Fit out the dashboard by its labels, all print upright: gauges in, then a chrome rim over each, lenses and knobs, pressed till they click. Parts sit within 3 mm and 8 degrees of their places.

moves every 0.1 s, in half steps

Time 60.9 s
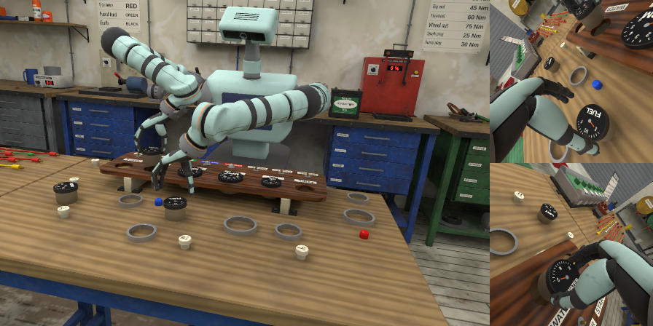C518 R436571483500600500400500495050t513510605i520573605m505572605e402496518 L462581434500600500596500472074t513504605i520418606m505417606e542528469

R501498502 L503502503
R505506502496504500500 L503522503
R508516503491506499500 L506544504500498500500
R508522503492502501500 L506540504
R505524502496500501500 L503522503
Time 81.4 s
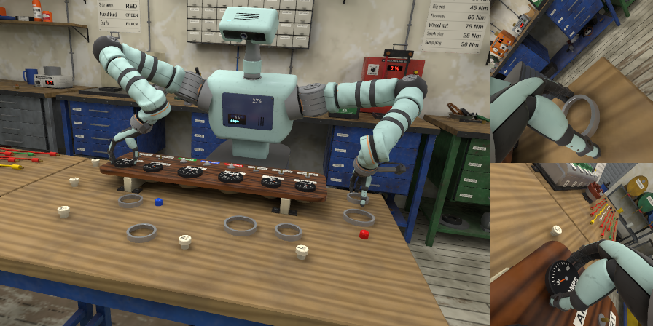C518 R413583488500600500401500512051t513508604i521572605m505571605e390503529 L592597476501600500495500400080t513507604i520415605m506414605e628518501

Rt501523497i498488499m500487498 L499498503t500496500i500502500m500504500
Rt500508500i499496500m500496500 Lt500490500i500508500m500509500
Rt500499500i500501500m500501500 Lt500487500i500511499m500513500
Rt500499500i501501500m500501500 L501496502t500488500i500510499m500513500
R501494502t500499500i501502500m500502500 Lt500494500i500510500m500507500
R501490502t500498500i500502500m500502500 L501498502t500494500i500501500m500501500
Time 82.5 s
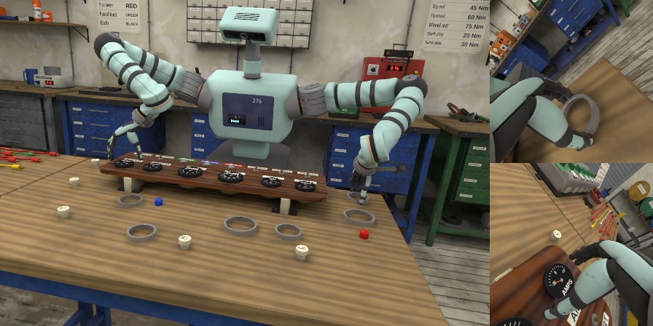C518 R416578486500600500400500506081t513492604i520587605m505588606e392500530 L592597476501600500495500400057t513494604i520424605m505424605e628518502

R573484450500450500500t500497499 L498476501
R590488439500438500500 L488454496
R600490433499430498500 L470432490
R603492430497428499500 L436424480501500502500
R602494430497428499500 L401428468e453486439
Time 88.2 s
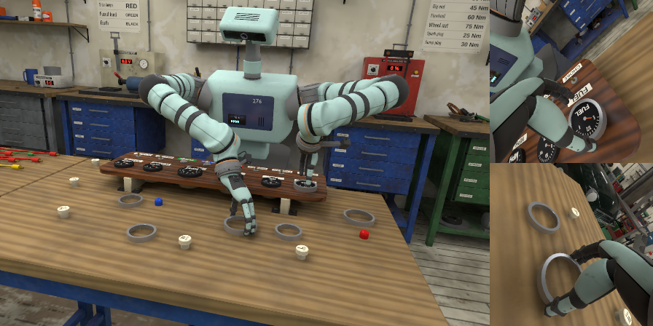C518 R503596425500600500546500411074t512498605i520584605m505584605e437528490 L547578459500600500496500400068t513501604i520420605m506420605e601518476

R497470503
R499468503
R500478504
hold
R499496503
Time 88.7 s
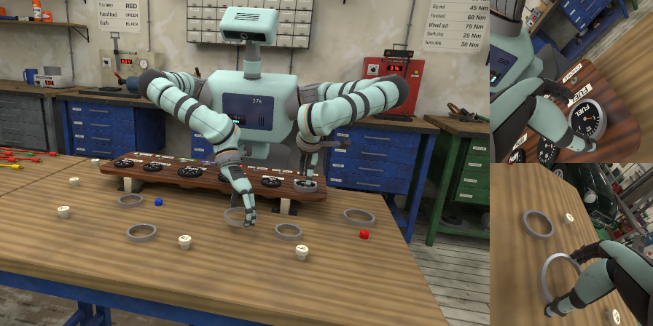C518 R503591425500600500546500411074t512498605i520584605m505584605e437524491 L547578459500600500496500400068t513501604i520420605m506420605e601518476

hold
Lt500496500i500503500m500503500
L498496505t500491500i500509500m500509500
Lt500494500i500503500m500505500
L498498505t500498500i500501500m500501500
L497500503t500498500i500502500m500502500
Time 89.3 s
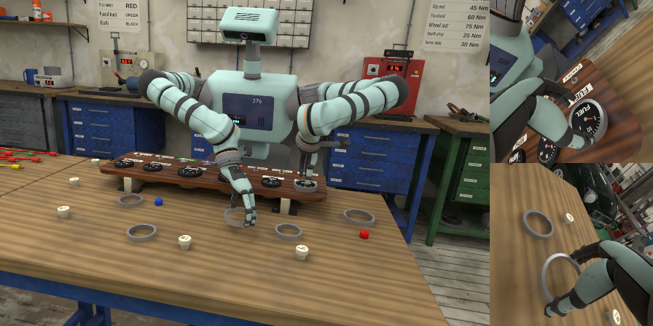C518 R503591425500600500546500411074t512498605i520584605m505584605e437524491 L547578460500600500496500400057t513495604i520425605m506426605e601518476

L499500503t500495500i500505500m500505500
L499500503
L499502503t500495500i500505500m500505500
L499504503t500499500i500501500m500501500
L499510503t500499500i500502500m500502500
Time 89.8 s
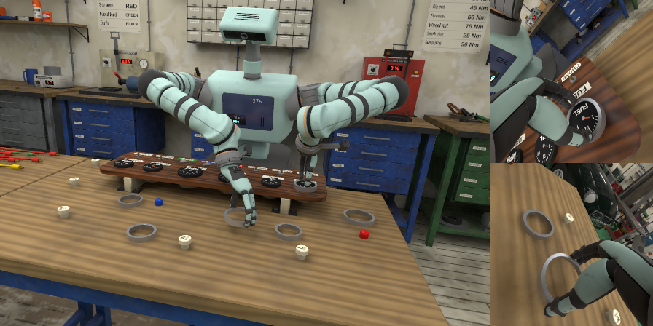C518 R503591425500600500546500411074t512498605i520584605m505584605e437524491 L547580460500600500496500400046t513490604i520431605m506432605e601519476

L500516500m500501500
L502522499
L501526497
L500528496
L502526495
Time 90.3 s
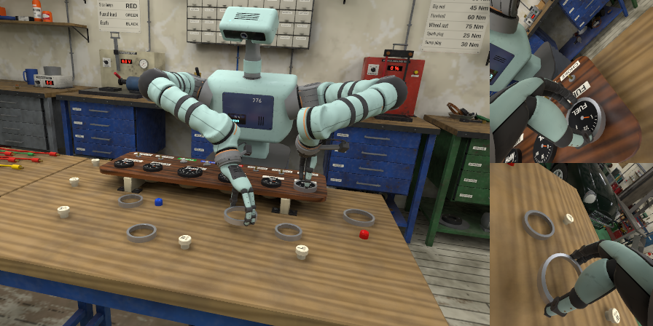C518 R503591426500600500546500411074t512498605i520584605m505584605e437525490 L547581460499600499496499400046t513491604i520432605m506432604e601520476

L501512497
L498500501
L499498503
Lt499499500
hold
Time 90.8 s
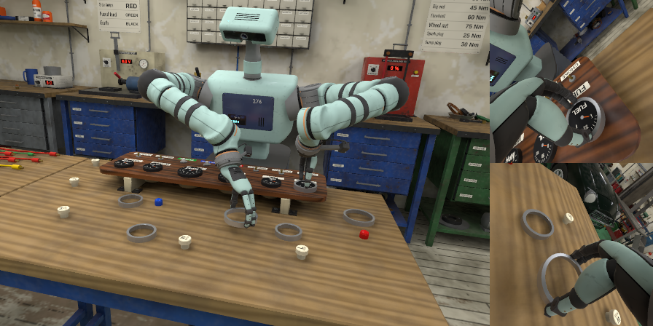C518 R503591425500600500546500411074t512498605i520584605m505584605e437525490 L547580460500600500496500400045t513489604i520431605m506432605e601519476

hold
R498468516 L499496503
R493440533 L498490501t500503501i500496501m500496501
R486434568 L494478496499508498500t500511501i500489501m500489501
R481440604 L490470487499520498500t500516500i500485500m500484500
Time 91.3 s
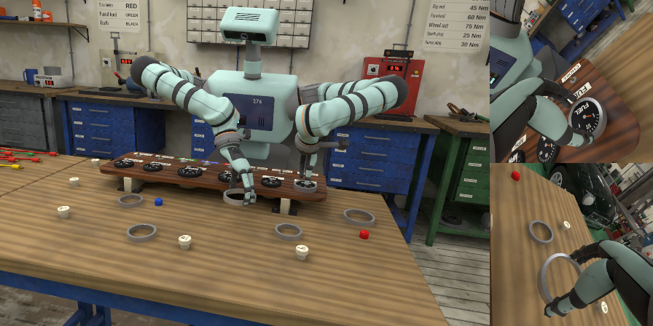C518 R501580436500600499546499411074t512498605i520584605m505584605e431516493 L547578458500600500491500400058t513495605i520425606m506426606e600518476

R476456625500500500500 L481476462500542500500t500514499i500488499m500486499
R474474632e443464535 L474486439500564500500
R476492625e451480530 L468492422499580498500
R481500611 L464496413497590499500
R487506576 L464510409497594499500
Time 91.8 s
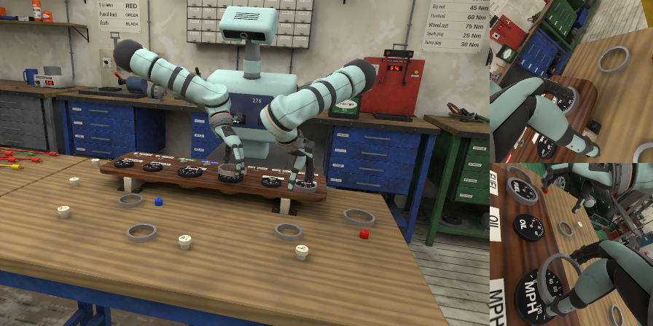C518 R496576467500600498546498411074t512497605i520584605m505584605e417505502 L539576439500600501430500429079t513506604i520416605m506415605e575510469

R494506541 L467524410497594499500
R498504518 L471534419497586499500
R501500508 L474538433498572501500
L483540457498548501500
L492540480497526499500
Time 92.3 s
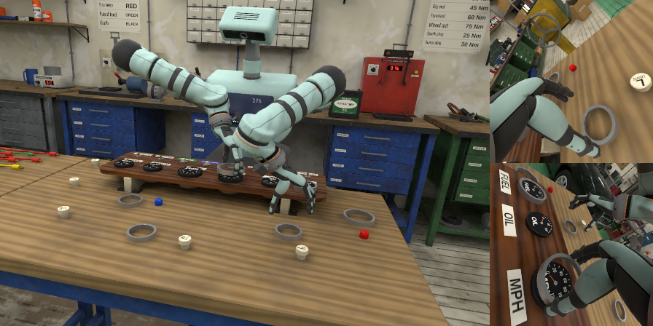C518 R495577471500600499546500411074t512497605i520584605m505584605e416505503 L532586421501600501401501484079t513506604i520415605m506415605e556515468

L497524493
hold
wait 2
Ri498489502m501491500
hold
R503498501 L503498503
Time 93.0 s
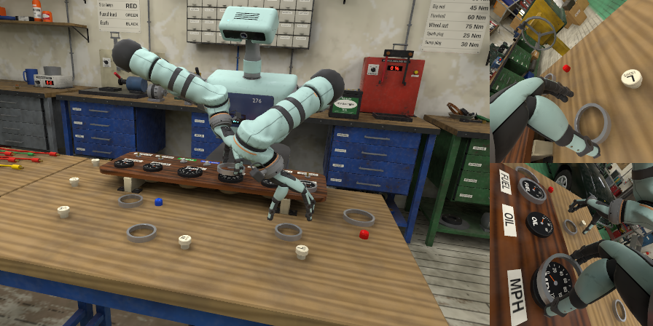C518 R495577471500600500546500411074t512497605i520584606m505584605e416505503 L532588420501600500401501487079t513506604i520415605m506415605e555517467

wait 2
R501498502
hold
L501502502
R499508503501500497500 L500524504499502503500
R498518505502500495500 L498544505
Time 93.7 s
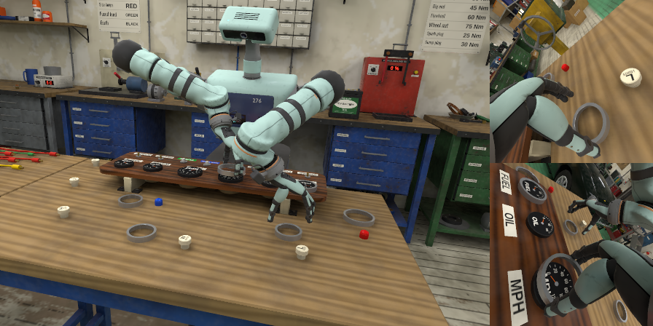C518 R495578471501600500546500411074t512497605i520584606m505584605e416506503 L532591420500600500401500487079t513506604i520415605m506415605e555518467

R498518505 L498540505
R499514503 L499524503501500502500
R501510502
R501508504
R501504502
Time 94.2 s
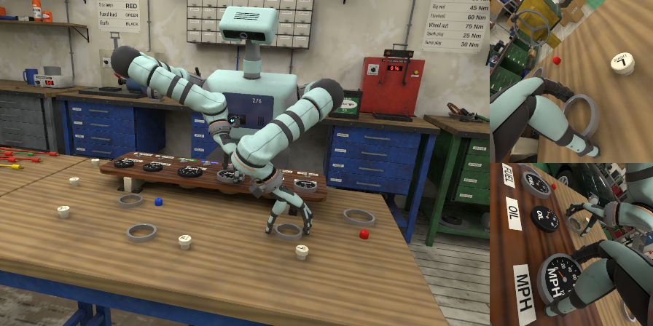C518 R495582471502600501546500411074t512497605i520584606m505584605e415510502 L531597420499600500401499487079t513506604i520415605m506415605e555523466

L501498504
hold
hold
Rt500514502i499492502m501494501 L501498502499500498500t500496500i500503500m500504500
Rt500505501i500497501m500498501 Lt500490500i500509500m500510500
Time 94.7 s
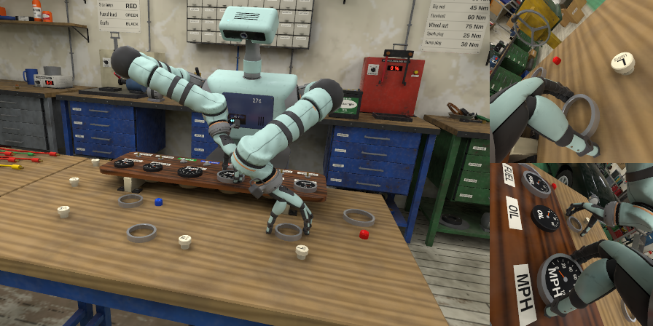C518 R495583471502600501546500411075t512497605i520584606m505584606e415510502 L531598421500600500401500487075t513504604i520417605m506416605e555523466

Rt500499500i500501500m500501500 L501496502t500487500i500512500m500513500
Rt500499500i500501500m500501500 Lt500487500i500511500m500513501
Rt500499500i500501500m500502500 Lt500498500i499500500m500501500
Rt500499500i500501500m500502500 Lt500491500i499502500m500502500
R501494502t500499500 L501496502t501483500i499505500m499505499
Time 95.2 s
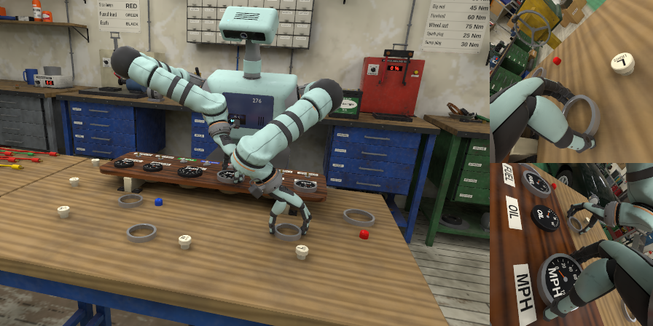C518 R495583471502600501546500411081t512494604i520587605m505587606e415510502 L531598420500600500401500487059t513496604i520424605m506424605e555523467

R501490502i499501500 Lt501479499i500509500m499509499
R500482500499500503500 L501494502t501481499
R502474499498500505500t500499500i499500500 L501492504t500480498i499512500m500512499
R502478499i501500500 L501484504
Rt501498500i501500500 L501478504
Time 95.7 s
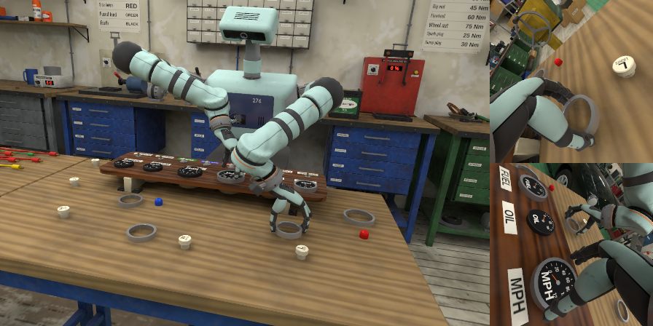C518 R495579470500600500546500411081t512493604i520587605m505587606e416507502 L532596420500600500401500487057t513495604i520425605m505425605e555522467

L501472502
L501470502
L501478504
hold
L501496502
